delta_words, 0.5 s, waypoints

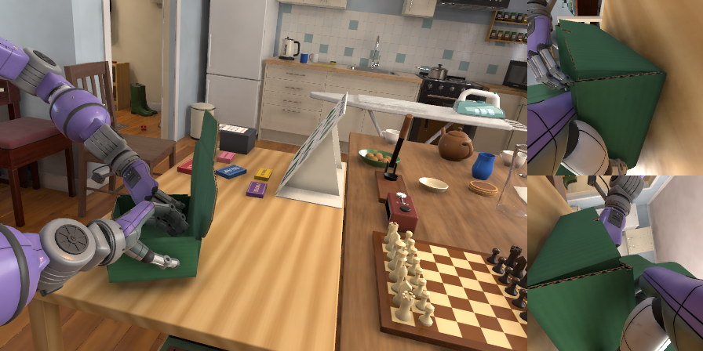R -121 375 577, 69 60 40, -18 -39 90, 49, tips 15 13 125, 21 79 125, 4 76 125, -13 74 122. L -163 418 776, 76 61 24, -29 -2 96, 5, tips 13 -34 124, 21 -55 123, 4 -54 124, -13 -53 121. Base. Camera 1230, 4 36 93, 99 -11 0

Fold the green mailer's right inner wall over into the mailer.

R right 18 up 16 near 50 tipaway 19 cw 29 tipleft 20 open 28t499487500i500512500m500515500r500518499 L down 5 near 1 tipright 1 close 5t502485495i500502500m500502499r500502500 B500500500
